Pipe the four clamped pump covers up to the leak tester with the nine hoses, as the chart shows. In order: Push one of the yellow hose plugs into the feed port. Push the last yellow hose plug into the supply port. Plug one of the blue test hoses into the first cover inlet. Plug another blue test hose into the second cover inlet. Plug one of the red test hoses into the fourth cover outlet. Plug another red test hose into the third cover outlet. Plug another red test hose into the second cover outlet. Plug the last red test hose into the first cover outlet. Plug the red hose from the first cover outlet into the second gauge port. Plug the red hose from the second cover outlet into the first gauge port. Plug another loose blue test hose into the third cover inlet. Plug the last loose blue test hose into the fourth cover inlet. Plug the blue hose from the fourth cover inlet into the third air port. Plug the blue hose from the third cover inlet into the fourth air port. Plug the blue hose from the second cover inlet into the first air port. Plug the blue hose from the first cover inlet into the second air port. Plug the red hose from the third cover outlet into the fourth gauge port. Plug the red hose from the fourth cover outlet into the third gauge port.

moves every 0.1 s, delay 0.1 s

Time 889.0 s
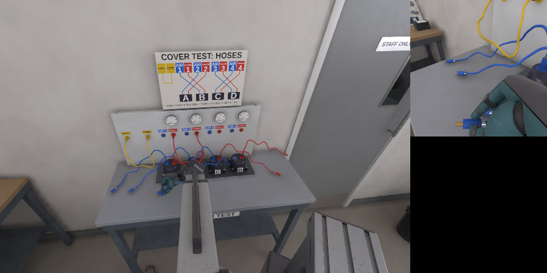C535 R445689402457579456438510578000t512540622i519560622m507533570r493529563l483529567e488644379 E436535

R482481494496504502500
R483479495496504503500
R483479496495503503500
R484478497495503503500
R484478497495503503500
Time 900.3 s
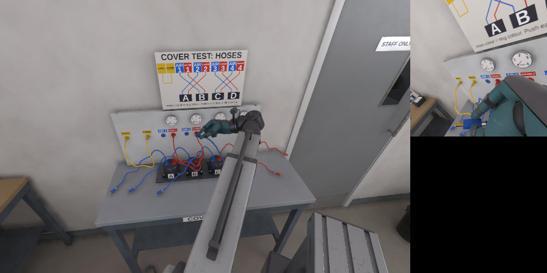C535 R492612415418543463464512593000t511540622i519560622m507533570r493529563l483529567e536596385 E436535

R464521497501498497500
R465522496501498497500
R466523495501499497500
R466524495501499496500
R467525495502499495500
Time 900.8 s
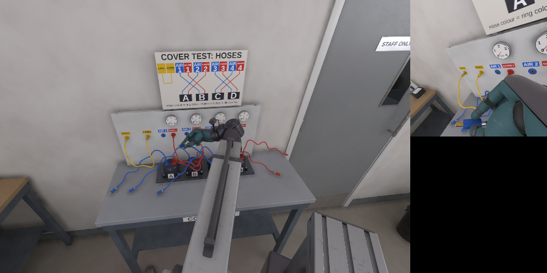C535 R474624413421547460462512591000t512540622i519560622m507533570r493529563l483529567e520604383 E436535

R468526495502499495500
R468525495502499495500
R468525495502498495500
R468525495502498495500
R471522496502498496500
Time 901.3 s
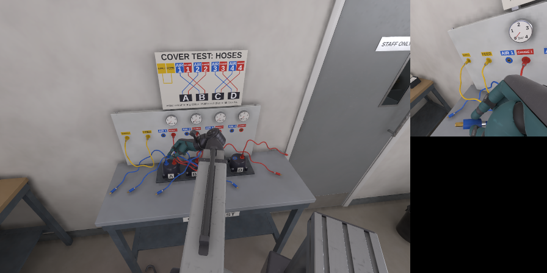C535 R457637410427555460460513591000t512540622i519560622m507533570r493529563l483529567e505612381 E436535

R475519496502498496500
R480515497501498497500
R485512498501499497500
R491506499
hold
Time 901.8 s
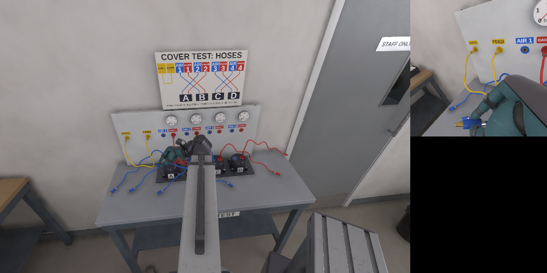C535 R446647408432560458457513589000t512540622i519560622m507533570r493529563l483529567e494617380 E436535

hold
hold
hold
hold
hold
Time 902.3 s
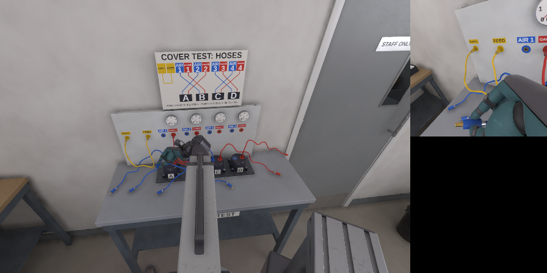C535 R445648408432561459458513590000t512540622i519560622m507533570r493529563l483529567e494617379 E436535

hold
hold
hold
hold
hold
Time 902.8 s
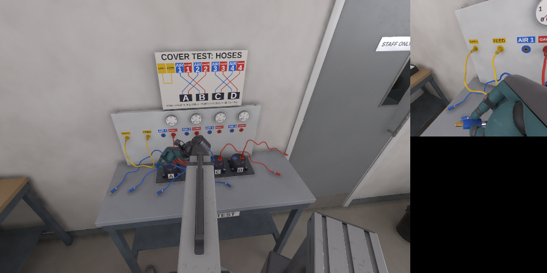C535 R445648408432561459458513590000t512540622i519560622m507533570r493529563l483529567e494617379 E436535

R498501500
R494507499500499499500
R489513497499499498500
R484520495499499497500
R481525493499499496500
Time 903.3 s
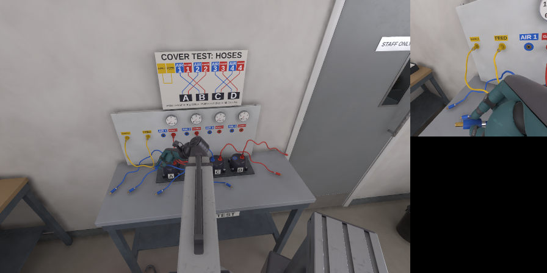C535 R443650407433561458457514589000t512540622i519560622m507533570r493529563l483529567e492619380 E436535

R478528492500499495500
R478529493500499494500
R477529492500498494500
R478529492499498494500
R478528492500499495500
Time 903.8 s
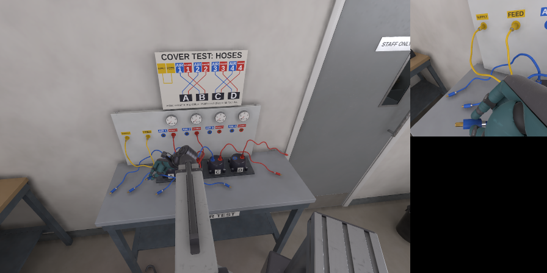C535 R434664404439566456456519588000t512540622i519560622m507533570r493529563l483529567e481628377 E436535

R479527493501499495500
R481525492501499495500
R484523492501500495500
R485522492501500496500
R484522492502500496500
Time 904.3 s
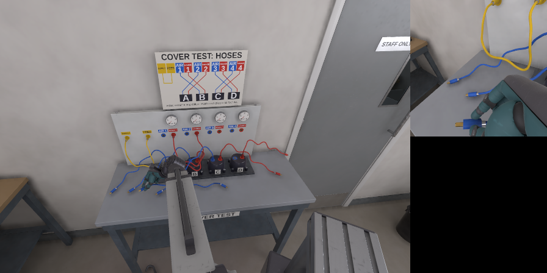C535 R423679399447571455456523587000t512540622i519560622m507533570r493529563l483529567e471636375 E436535

R484522492502500496500
R485522492502500496500
R485522492502500496500
R485522493502500496500
R487521493502500497500
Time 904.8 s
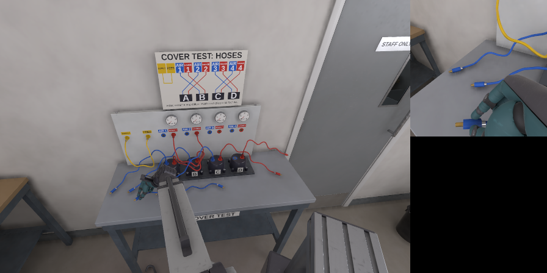C535 R416691395452576457458523588000t512540622i519560622m507533570r493529563l483529567e463643370 E436535

R490518494502500497500
R493516495502500498500
R495514497502500498500
R496512497502500498500
R496511497502500499500
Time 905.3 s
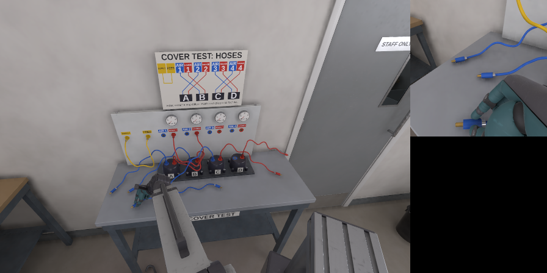C535 R411701392455580460459522588000t511540622i519560622m507533570r493529563l483529567e458650367 E436535

R498507499
hold
R499500501500500499500
R499500500
hold
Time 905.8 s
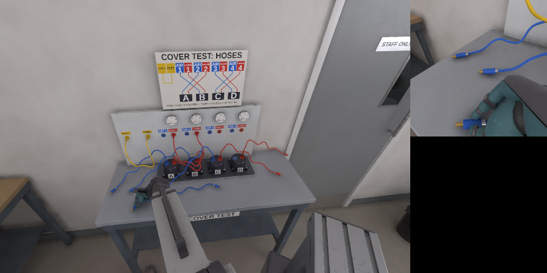C535 R411704391456581461459521589000t511540622i519560622m507533570r493529563l483529567e457652366 E436535

hold
hold
hold
R500501501
hold
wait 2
